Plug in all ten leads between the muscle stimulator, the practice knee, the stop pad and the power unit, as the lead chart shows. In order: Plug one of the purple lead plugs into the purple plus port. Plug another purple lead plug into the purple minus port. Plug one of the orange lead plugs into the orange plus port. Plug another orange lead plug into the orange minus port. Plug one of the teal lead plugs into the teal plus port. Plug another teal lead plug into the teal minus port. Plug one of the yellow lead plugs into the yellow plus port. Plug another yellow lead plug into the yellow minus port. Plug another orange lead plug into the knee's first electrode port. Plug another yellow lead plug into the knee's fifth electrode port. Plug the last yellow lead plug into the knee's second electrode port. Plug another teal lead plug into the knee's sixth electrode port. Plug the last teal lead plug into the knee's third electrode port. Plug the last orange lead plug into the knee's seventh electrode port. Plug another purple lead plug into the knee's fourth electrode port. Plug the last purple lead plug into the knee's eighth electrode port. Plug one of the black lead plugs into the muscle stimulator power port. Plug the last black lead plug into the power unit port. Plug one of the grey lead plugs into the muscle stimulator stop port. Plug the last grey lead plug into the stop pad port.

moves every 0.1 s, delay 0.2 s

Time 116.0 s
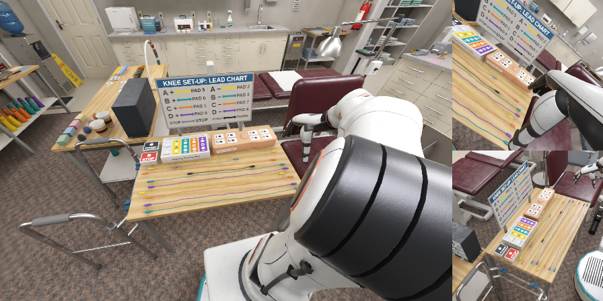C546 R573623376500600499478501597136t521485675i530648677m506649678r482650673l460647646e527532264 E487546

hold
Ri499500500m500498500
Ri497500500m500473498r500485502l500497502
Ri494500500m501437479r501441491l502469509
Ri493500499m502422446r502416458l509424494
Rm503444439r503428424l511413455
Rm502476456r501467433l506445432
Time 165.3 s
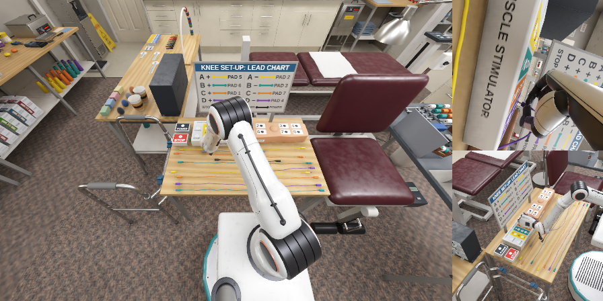C554 R511694439580536548450495586000t526554655i526579657m509564588r485562579l468560572e502578333 E500554

R501500499t504517491i503485492
R501495499t504519489i504483490
R501491499t504520489
R501492500t503518490i502484491
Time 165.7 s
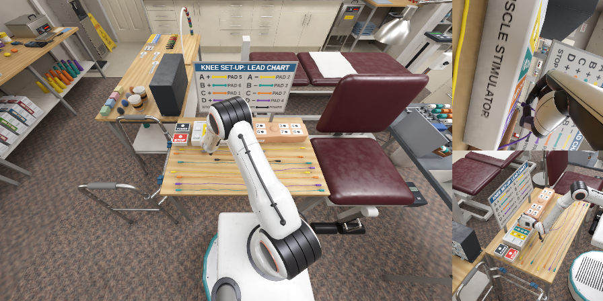C554 R511694439580536548450495586000t525554655i526579657m509564589r485562579l468560572e502578333 E500554

Rt502514492i500488493m500500499
Rt502509495i500492496r500501499l500501499
Rr500500499
Rl501500500
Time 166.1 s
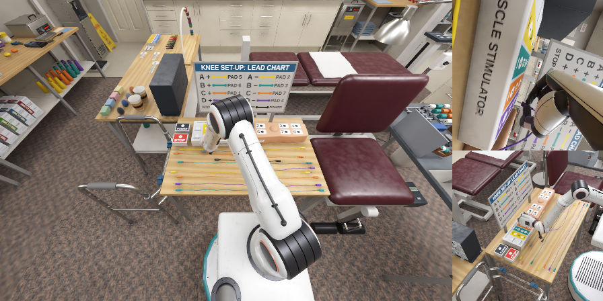C554 R511692439580537548450496586000t526555655i526579657m509564589r485562579l468560572e503576332 E500554

Ri501493496m500500501l501499501
hold
R501499499500500498500
R501500499500500496500
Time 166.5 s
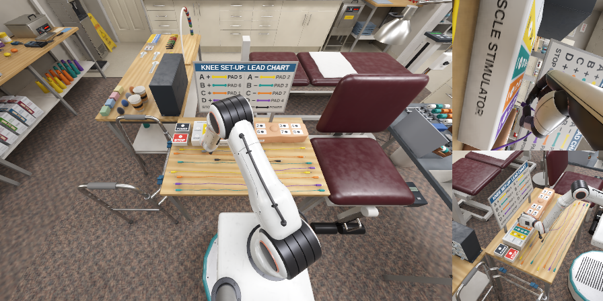C554 R511692439580536548450496587000t526554655i526579657m509564588r485562578l468560571e503576332 E500554

R501502500500500494500
R501502500500500494500
R501502500500500495500
R501502500
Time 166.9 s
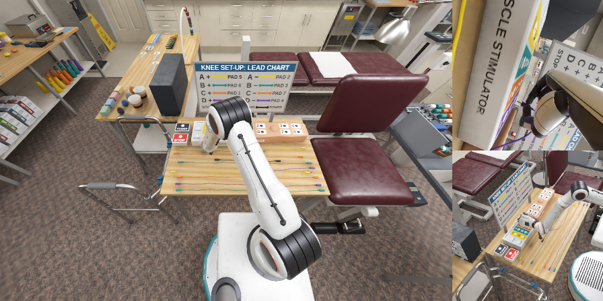C554 R511692439582532548450498587000t526554655i526580657m509564589r485561578l468560571e502578332 E500554

R501504499
R501505499
R501503499
Rt502510494i501491496r500500501
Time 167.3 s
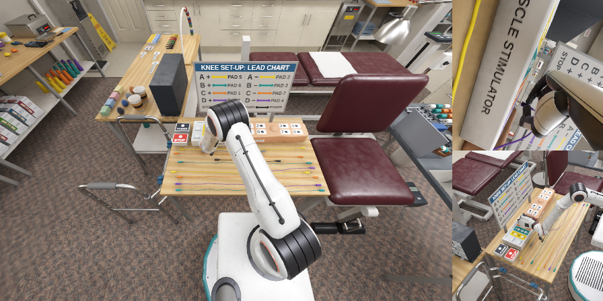C554 R511693439583529548450501587000t526554655i526580657m509564589r485561578l468560571e501581333 E500554

Rt502512493i502489495
Rt502514492i502488494
Rt503516491i503486492
R501501498t503519490i503483491
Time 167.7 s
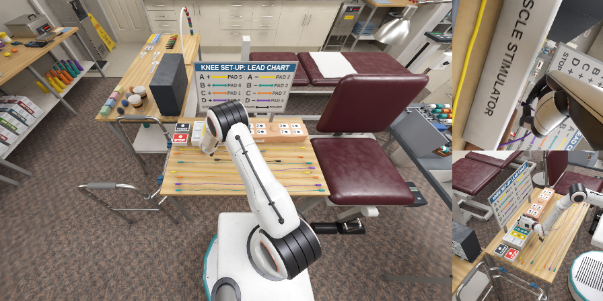C554 R511694440583528548450501587000t526554654i526580657m509564589r486561579l468559572e500581334 E500554

Rt503520489i503482490
R501502498i504482490
R502503498
R503506496t502518489i497479486
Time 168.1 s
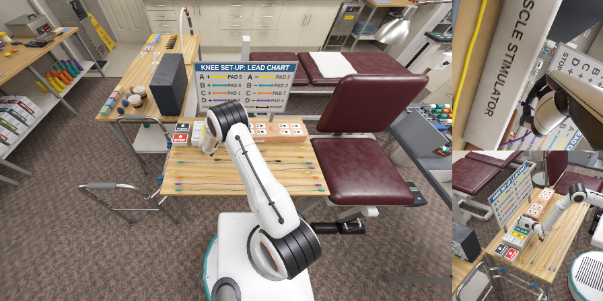C554 R511694440583528548450500586000t527556654i532581658m509564589r486561579l468559572e500582334 E500554

Ri504481489
hold
R501502498
hold
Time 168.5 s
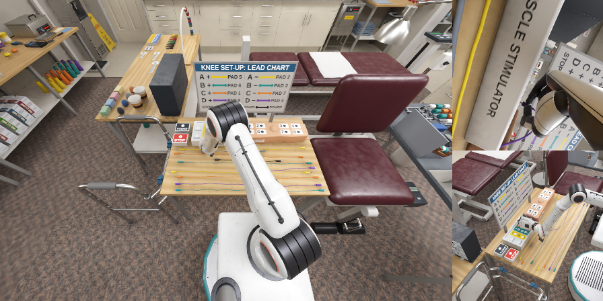C554 R511695440583528548450500586000t524556654i526580657m509564589r486561579l468559572e500582334 E500554

hold
hold
R502500498t505517490i503483490
Rt502508496i501492496
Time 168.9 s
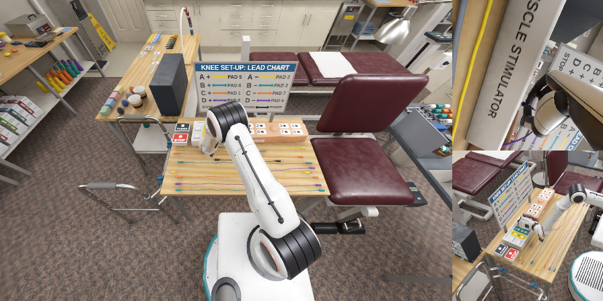C554 R511695439583529548450500587000t524556654i526581657m509564589r486561579l468559572e500582334 E500554

Rt499500500i499500500
Rt499499500i498501500
Rt500498500i500502500
Rt500497500i500502500
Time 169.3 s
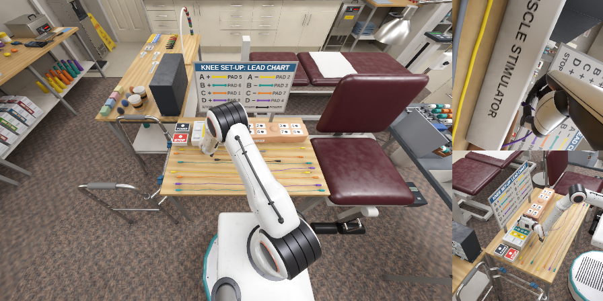C554 R511696439583529548450500587000t525555655i527581657m509564589r486561579l468559572e500582334 E500554

Rt500495500i499503500
Rt500494500i499504499m500498507r500497504l501498505
Ri499503499m500497510r500498505l501498504
Rm500498512r500497510l501497508
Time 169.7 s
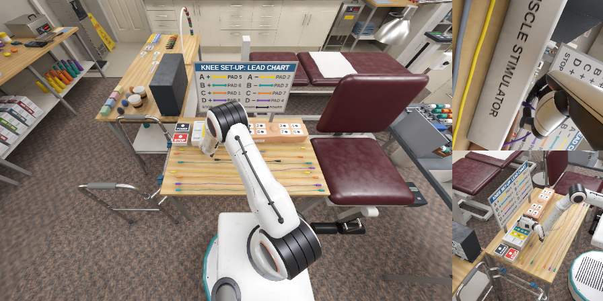C554 R511696439583529548450501587002t524551655i526585657m509564589r486561580l468559572e500582334 E500554

Ri500499500m500500509r500500506l501499505
R500494501500500503500m500501506r500499504l501500505
R500488504500500507500i500498500m500500503r500500503l501500502
R500485503500500508500m500500502r500500503l500500502
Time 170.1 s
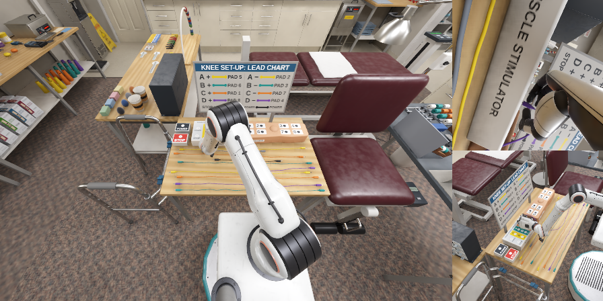C555 R511696439583529548450501587005t524548655i525587657m509562603r486558589l469556580e500582334 E500554

R501487500500500508500r500500503l500500502
R501491499500500506500r500500502l500500502
Rr500499502
Rl501499501
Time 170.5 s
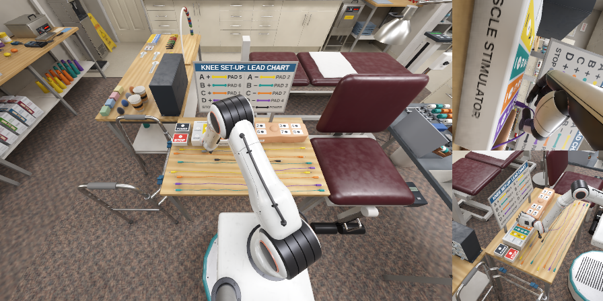C554 R511691440579538548450495587005t524548655i525586657m509562605r486558592l469556583e503576332 E500554

Rl501499501
Rt500501500i500499500
Rt500505500i500495500
R500499500
Rt500504500i501495500
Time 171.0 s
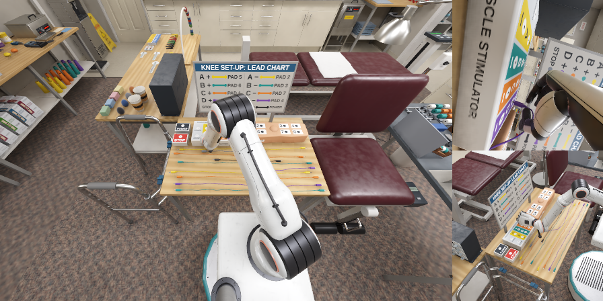C554 R511691440579539548450495587004t524548655i525585657m509562605r486557594l470555585e504575332 E500554

Rt500503500i501495500
Rt500503500i501495500
Rt500503500i500495500
Rt500504500i500496500
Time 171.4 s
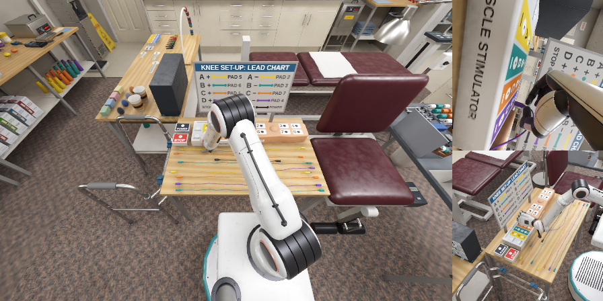C554 R511691441579539548450495587000t524553655i526579657m509562605r486557594l470555585e503575332 E500554

R501500499t500504500
R500501499t501503498i501496497r500500499l500500499
R500503499m500500498r500500498l500501498
R500505498t501505497i501494497m500500497r500501497l500501497
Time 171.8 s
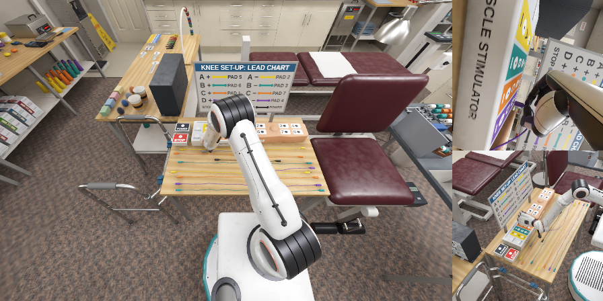C554 R511691441579539548450495587000t524556655i526576658m509562605r486557594l470555585e503575332 E500554

R501507497i501494498m500500496r500501496l501501497
R502510495t502507497m500500496
R502512494i501493497r500500497l501500498
R503512495
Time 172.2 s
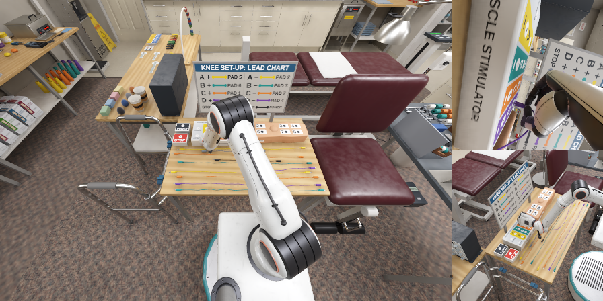C554 R510692441579539548450494586000t523555655i526576657m509562602r486558590l470556581e503576333 E500554

R504508498500500500500t502508496i502491495m500500498r500501498l500500498
R504508498
hold
R503508497t502510496i502489495m500500498r500500498l500500499
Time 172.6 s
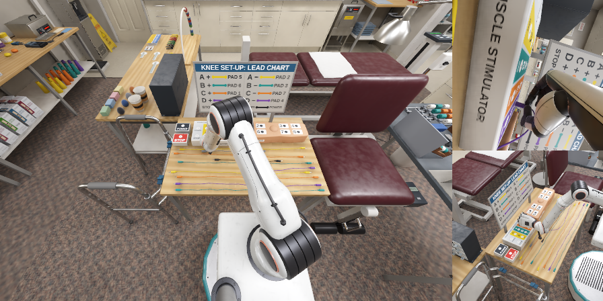C554 R510693440578539549450493586000t524556655i526576657m509562599r486558588l470557579e502577333 E500554

hold
Rt502511495i502488494l500501499
hold
Rm500501499r499501499l501501499
R503505498t501505498i501495497m500500499r500500499l501500500
R502500500t500499500i500501500m500500501r500500501l500499500
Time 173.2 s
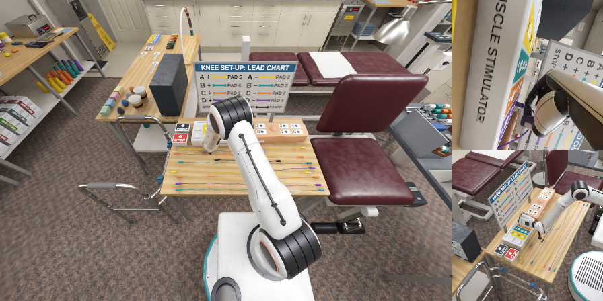C554 R510693440578539549450493586000t524556655i527576658m509562597r486558586l469557577e502577333 E500554

R495495496m500499501r500499501l500499501
R486491489t500498500i500502500
R477487477499501502500t500495500i499506500m500500502r500500502l500500502
R473486467498501505500t500493500i499508500m500500503r500500503l501499503
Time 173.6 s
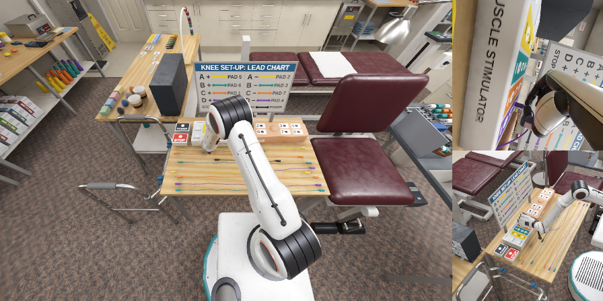C555 R508692439578539548450494586000t524555655i527577658m509562597r486558586l469557578e502576332 E500554

R473488463498502509500t500496500i499506500m499501505r500498504l501498504
R475491463496504514500i499503499m499500503r500498504l501499504
R479494466494505517500m500500503r500500503
R481495467494505517500m500500503r500500502l500500502
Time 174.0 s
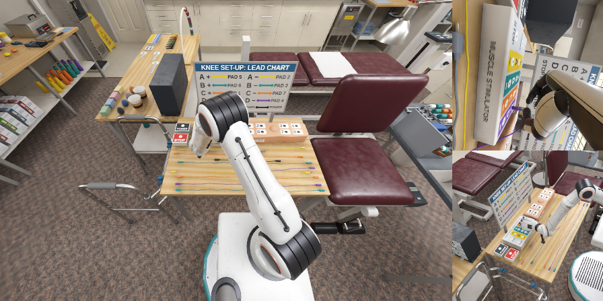C554 R496688425574548546452491587002t524549655i526584657m509562601r486557590l470555581e498568323 E500554

R481496467494505518500m500500503r500501502
R481497468494505518500i500499500m500500503
R482497468494505518500
R482498468494505518500
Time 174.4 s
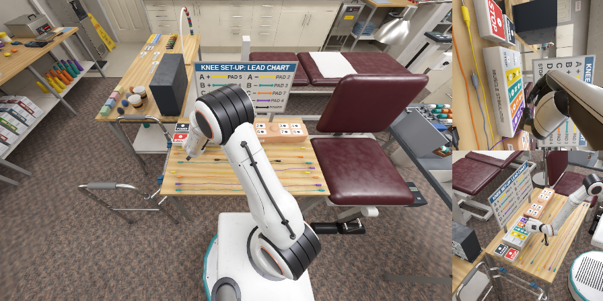C554 R487687412564567538460487591002t524550655i525585657m509562604r486557593l469555584e498557314 E500554

R481498468494504518500
R482499468494504518500
R483499468494505518500
R482500467494505518500
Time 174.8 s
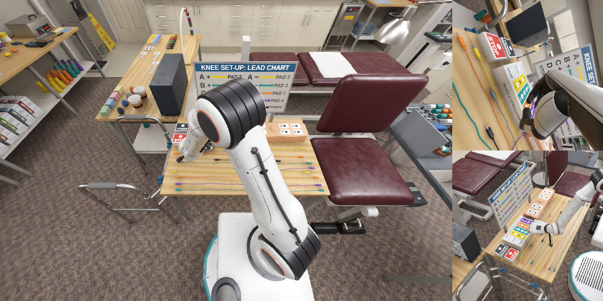C554 R477687396543586528470485594002t524550655i525584657m509561605r486557593l469555584e501549305 E500554

R482500467495504517500
R482501468494504518500
R482502468494504518500
R482502468494504518500
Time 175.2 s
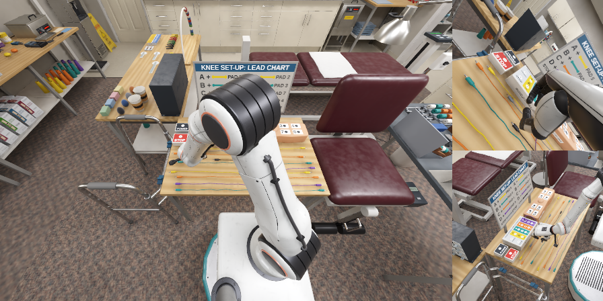C554 R467688382521596519480485597002t524550655i525584657m509561605r486557593l469555584e504544298 E500554

R483502470494503517500
R485503472495503516500
R486504473495503515500
R487504475495503514500
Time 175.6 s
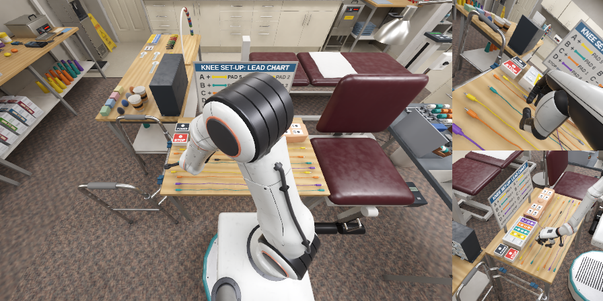C554 R458690368496599511489489599002t524550655i525584657m509561605r486557593l469555584e507540293 E500554

R488504478496503512500
R489505479496503512500
R489506480496502512500
R489507480496502511500
